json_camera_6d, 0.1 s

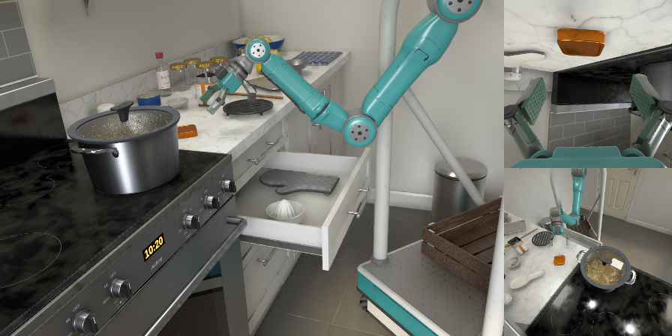R -144 -190 1435, -69 71 13, 29 43 -85, 96. Camera 1385, -8 -91 -40
{"arm": {"position": [-0.144, -0.190, 1.435], "rotation": [0.663, 0.552, 0.506, 0.291, 0.433, -0.853], "gripper": 0.096}}

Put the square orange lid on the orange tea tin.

{"arm": {"position": [-0.159, -0.185, 1.448], "rotation": [0.682, 0.594, 0.427, 0.227, 0.383, -0.895], "gripper": 0.096}}
